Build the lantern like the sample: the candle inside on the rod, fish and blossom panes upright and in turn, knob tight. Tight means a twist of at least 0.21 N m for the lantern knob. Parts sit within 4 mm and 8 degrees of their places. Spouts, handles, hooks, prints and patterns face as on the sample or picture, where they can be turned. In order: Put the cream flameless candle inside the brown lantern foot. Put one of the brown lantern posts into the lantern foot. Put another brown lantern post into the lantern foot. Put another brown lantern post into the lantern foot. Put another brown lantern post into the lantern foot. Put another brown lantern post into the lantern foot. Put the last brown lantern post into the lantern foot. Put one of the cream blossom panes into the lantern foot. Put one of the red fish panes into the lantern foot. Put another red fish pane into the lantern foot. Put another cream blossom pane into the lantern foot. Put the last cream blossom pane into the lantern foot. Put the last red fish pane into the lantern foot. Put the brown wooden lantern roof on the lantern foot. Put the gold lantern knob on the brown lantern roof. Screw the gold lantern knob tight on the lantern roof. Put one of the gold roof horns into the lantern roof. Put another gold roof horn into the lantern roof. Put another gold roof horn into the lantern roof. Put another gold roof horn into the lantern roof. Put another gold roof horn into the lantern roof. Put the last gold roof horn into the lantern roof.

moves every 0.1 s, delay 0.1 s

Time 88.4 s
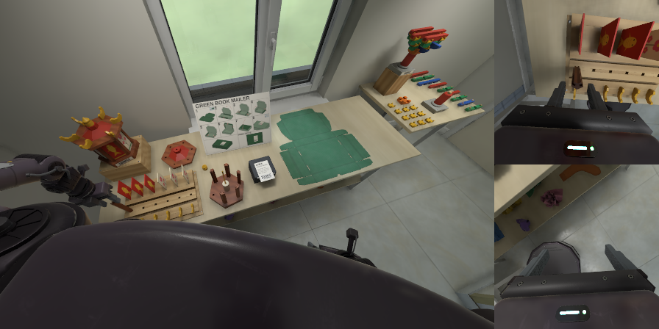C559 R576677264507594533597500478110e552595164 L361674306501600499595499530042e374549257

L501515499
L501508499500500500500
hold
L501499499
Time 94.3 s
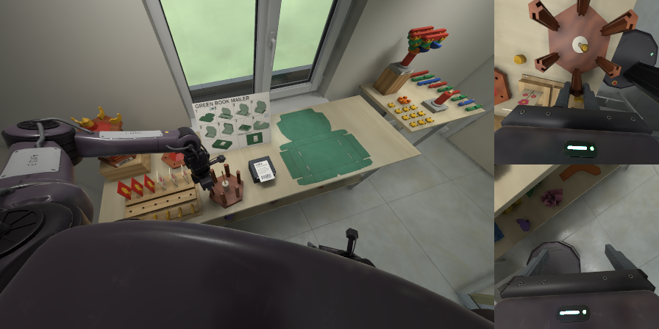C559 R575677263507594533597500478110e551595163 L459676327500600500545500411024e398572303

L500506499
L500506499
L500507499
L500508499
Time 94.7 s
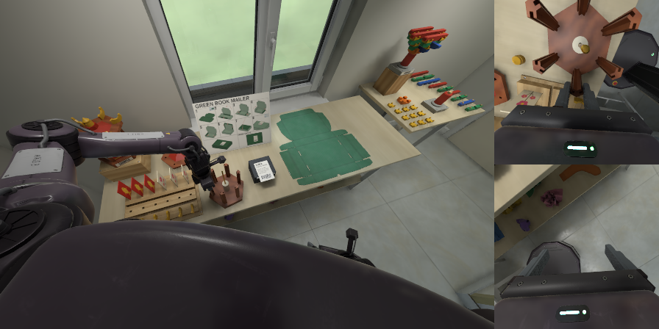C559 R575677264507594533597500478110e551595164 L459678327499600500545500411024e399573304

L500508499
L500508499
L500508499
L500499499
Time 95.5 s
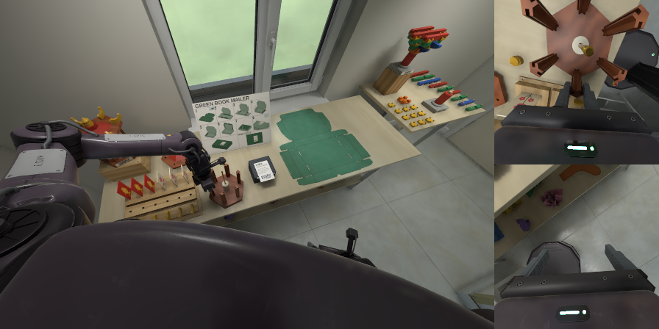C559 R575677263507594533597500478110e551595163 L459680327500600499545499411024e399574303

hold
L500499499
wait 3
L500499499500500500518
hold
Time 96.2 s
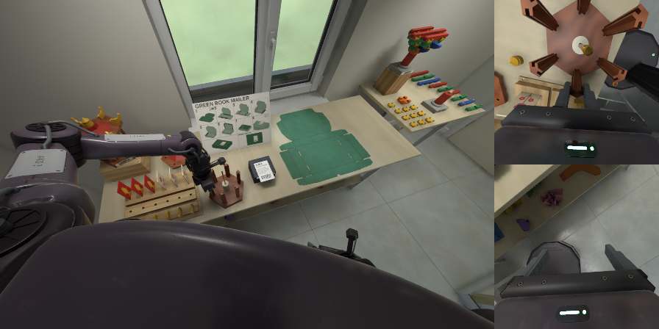C559 R575677263507594533597500478110e551594163 L459680327500600500545500411024e399574303

hold
hold
hold
hold
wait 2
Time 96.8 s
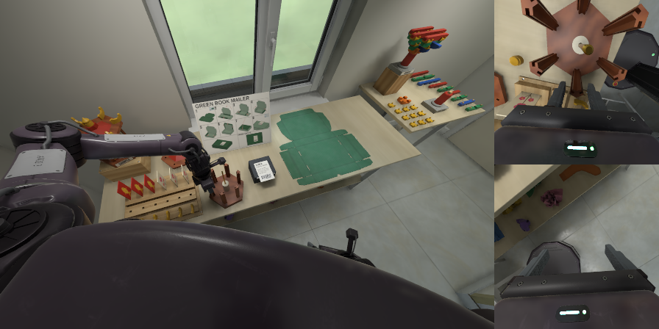C559 R575677263507594533597500478110e551595163 L459680327500600500545500411042e399574303

L500488499501500501484
L500478499
L500475499
L499478499500499500500
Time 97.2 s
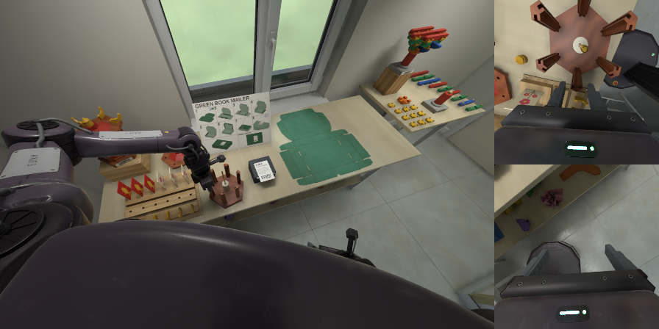C559 R575677263507594533597500478110e551595163 L459674327499600500545501411040e398572303

L496484502500495500500
L491491504499490500500
L486495508499483500500
L480497512500477500500
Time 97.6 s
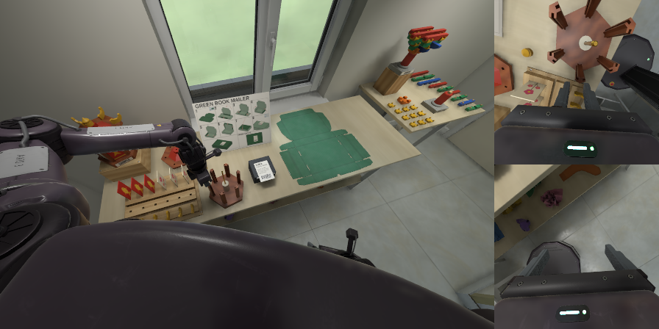C559 R575677263507594533597500478110e551595163 L457668328499600500552500414026e395569301

L476498513500474500500
L475500514500472500500
L475501515500470500500
L474501515500470500500
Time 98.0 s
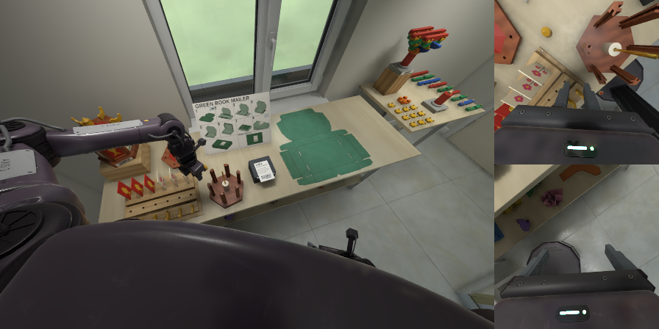C559 R575677263507594533597500478110e551595163 L447668334500600499580500440026e392568298

L474501516501471500500
L474503515501471500500
L475504515500470500500
L475504515500471500500
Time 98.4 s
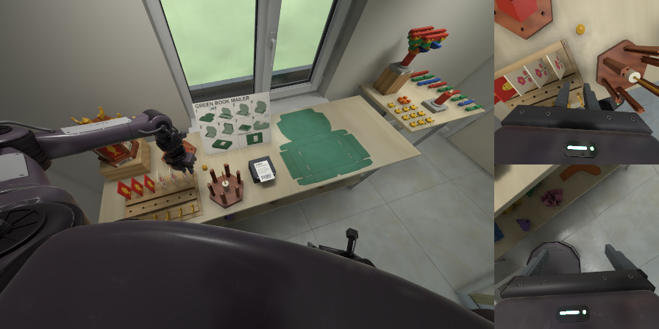C559 R575677263507594533597500478110e551595163 L434669342500600499599500487026e389567294

L477505513500474501500
L481505511500478501500
L488507508501485500500
L493509504501491500500
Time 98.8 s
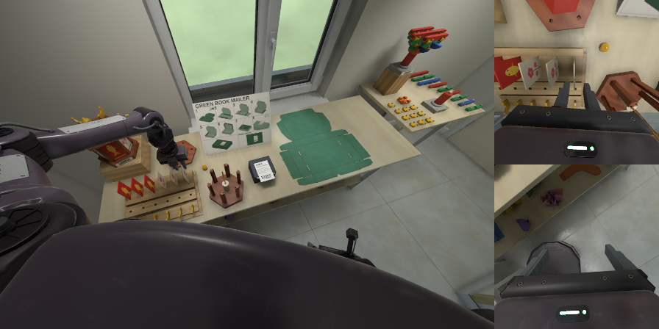C559 R575677263507594533597500478110e551595163 L424672348500600499597500525026e389568294

L497512500e504502505
L500515499
L501516499
L500515499
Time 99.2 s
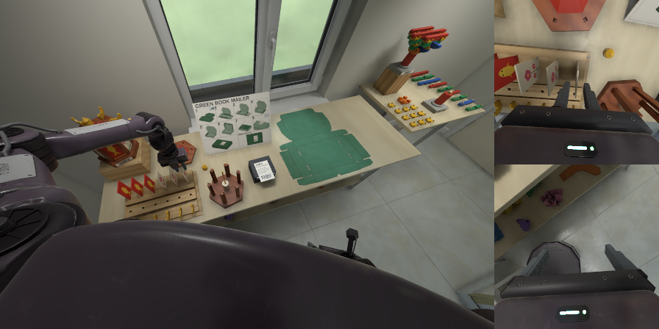C559 R575677263507594533597500478110e551595163 L423678349500600500595500530026e390569295

L501508499
hold
hold
hold
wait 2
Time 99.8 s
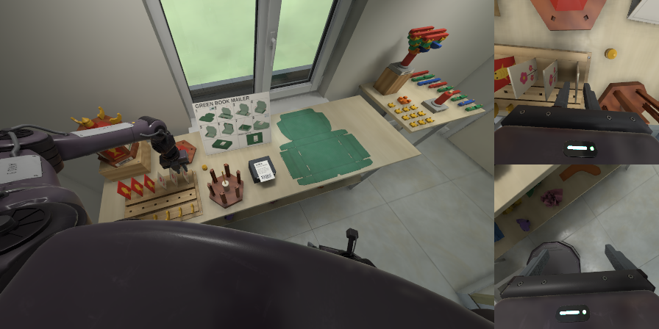C559 R575677263507594533597500478110e551594163 L423681349500600500596500530026e392571296

hold
hold
L501499499500500500474
hold
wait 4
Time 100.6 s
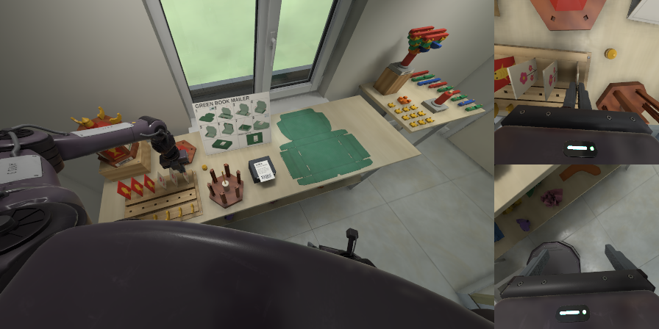C559 R575677263507594533597500478110e551594163 L423681349500600500596500530005e392571296

hold
hold
L501488499
L501477499
L501464499
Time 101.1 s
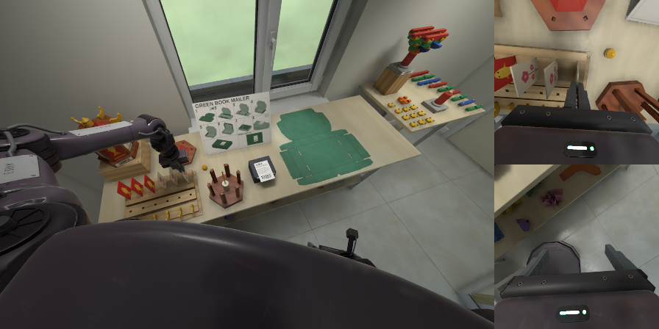C559 R575677263507594533597500478110e551594163 L423678349500600500596500530002e391570295

L504455498
L511446497500501500500
L519443495500503500500
L529445493499504500500e501484505
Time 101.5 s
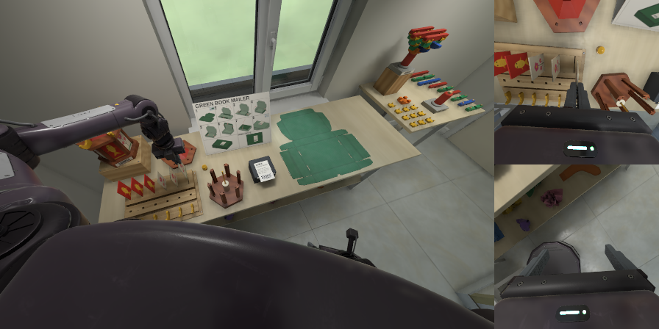C559 R576677263507594533597500478110e552594163 L426658349500600500596500528002e387564292

L538450491499505500500e506481512
L546456490500507500500e512479519
Re500500500 L551463489500508500500e518476524
Re500501501 L554469487499508500500e524474527
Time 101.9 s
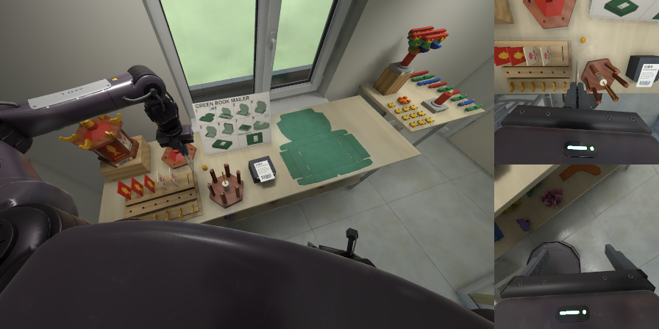C559 R576677263507594533597500478110e552595163 L441639346500600500598500521002e389556296

L557474486499508500500e530470529
L559478486500509500500e538464529
L559483486500509500500e542462526
L556492486500508500500e545465522
